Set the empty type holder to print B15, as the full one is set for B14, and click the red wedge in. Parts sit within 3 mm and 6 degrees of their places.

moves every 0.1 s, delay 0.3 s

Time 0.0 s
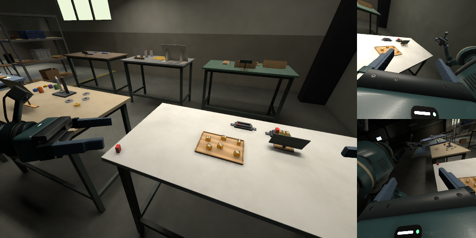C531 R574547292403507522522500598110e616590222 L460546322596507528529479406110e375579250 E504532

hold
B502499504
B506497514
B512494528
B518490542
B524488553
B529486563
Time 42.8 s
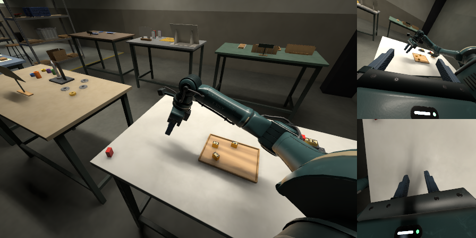C538 R482601369462592505517501599040e565574330 L421544292570507571571479432110e383577188 E475538

R440505486501496503500
R440506486501496503500
R441508486500496502500
R445510487500497502500
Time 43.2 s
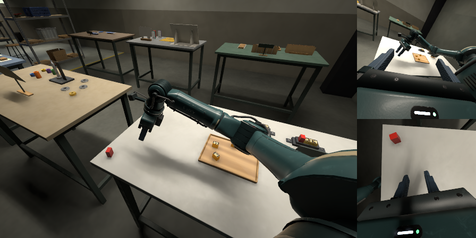C538 R459602363459591504511501599040e550574332 L421544292570507571571479432110e383577188 E475538

R454511489501498502500
R465513492501498501500
R477511496
R488509498
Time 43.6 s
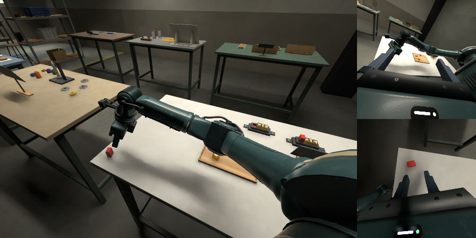C538 R435606357457590502506501600040e529573330 L421544292570507571571479432110e383577188 E475538

R496506499
Re499504497
hold
hold
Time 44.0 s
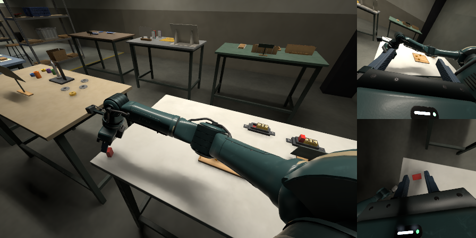C538 R427610356457590502505500600040e520572327 L421544292570507571571479432110e383578188 E475538

R499500499
R498503498500501501500
R499510499
R500517500
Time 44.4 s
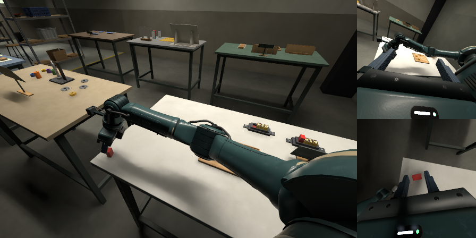C538 R426610355456590502505500600040e519573326 L421544292570507571571479432110e383578188 E475538

R501516500
R500508500
R500503500
hold
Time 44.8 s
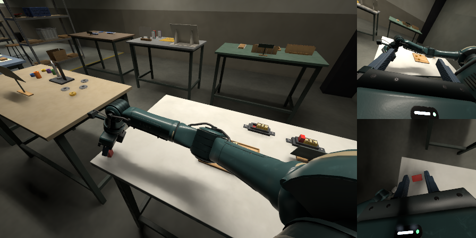C538 R426615355456590502506500600040e519575325 L421544292570507571571479432110e383578188 E475538

hold
hold
R500499500500500500474
hold
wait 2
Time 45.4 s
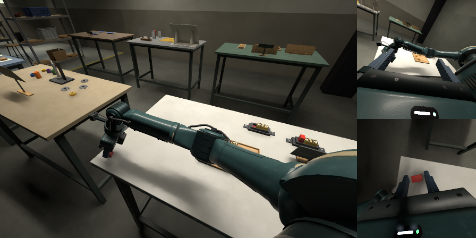C538 R426617355456590502506500600040e520575325 L421544292570507571571479432110e383578188 E475538

hold
hold
hold
hold
hold
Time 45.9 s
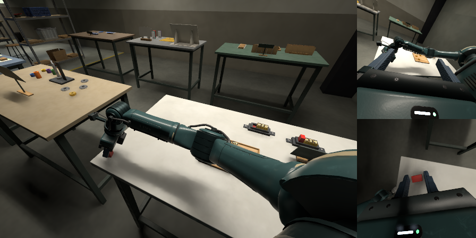C538 R426616355456590502506500600033e520575325 L421544292570507571571479432110e383578188 E475538

hold
R500497500
R500492500
R507484502
R519478505500501500500
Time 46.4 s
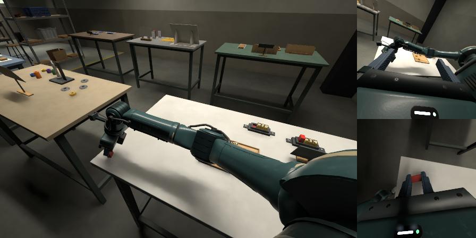C538 R426616355456590502506500600024e520575325 L421544292570507571571479432110e383578188 E475538

R533476509500502499500
R544480512500502499500
R551485513500503500500e544505508
R554489514499503500500e546506505
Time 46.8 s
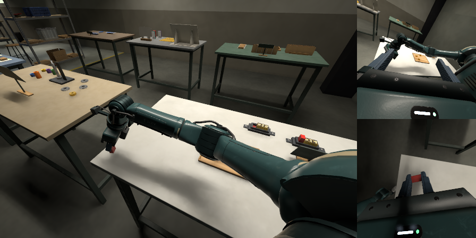C538 R434608357456590503507500600024e527574329 L421544292570507571571479432110e383578188 E475538

R555491514499503500500e546503503
R555493514500504499500e546501501
R555494513500504499500
R555495514500504500500
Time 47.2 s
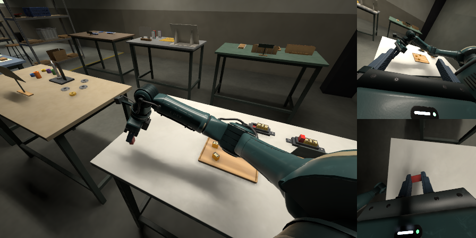C538 R456602363456590505512500599024e546575331 L421544292570507571571479432110e383578188 E475538

R555495515500504500500
R555497514499504500500
R555497514499504500500
R555497514500504500500
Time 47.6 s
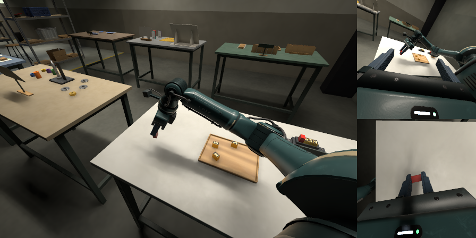C538 R476600368457590508517499599024e561575330 L421544292570507571571479432110e383578188 E475538

R555497514500505499500
R555498514500505499500
R555499515500504500500
R555499515500504500500
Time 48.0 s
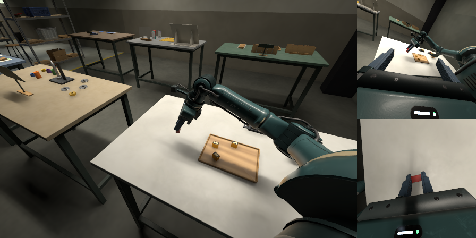C538 R503599375458590511524500597024e583571325 L421544292570507571571479432110e383578188 E475538

R555499514500505500500e528488483
R555499514500505500500
R556499514500504500500
R556500514500504500500
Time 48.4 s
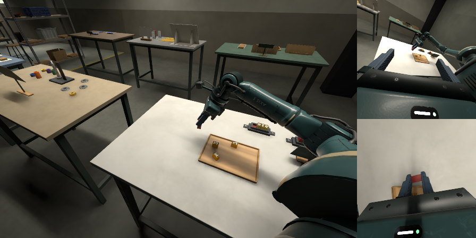C538 R526598381458590514530499595024e597565318 L421544292570507571571479432110e383578188 E475538

R555501514500504500500
R555501514500504500500
R555502514500504500500
R555503514500504499500
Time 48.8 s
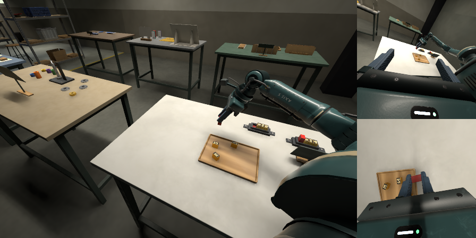C538 R549598387459590516536500593024e606559311 L421544292570507571571479432110e383578188 E475538

R555505514499503499500
R553507514500503500500
R547509512500503500500
R538511510
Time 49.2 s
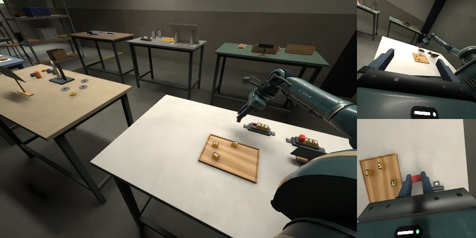C538 R570599392460590518540500592024e608556309 L421544292570507571571479432110e383578188 E475538

R526512507
R516510504500501499500
R508507501
hold
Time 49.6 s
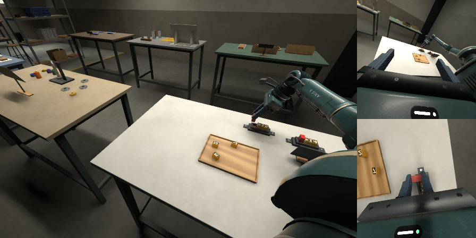C538 R589604397460590519543500590024e606557312 L421544292570507571571479432110e383578188 E475538

R500501500
hold
hold
R500503501
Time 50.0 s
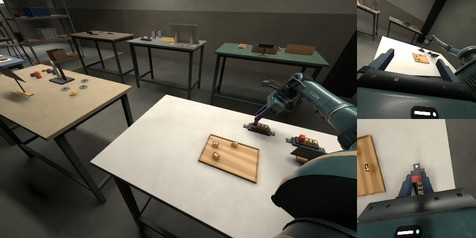C538 R591605398461590519544500590024e605557312 L421544292570507571571479432110e383578188 E475538

R500506501500501500500
R500508501
R501508500
R501508500
R501508499
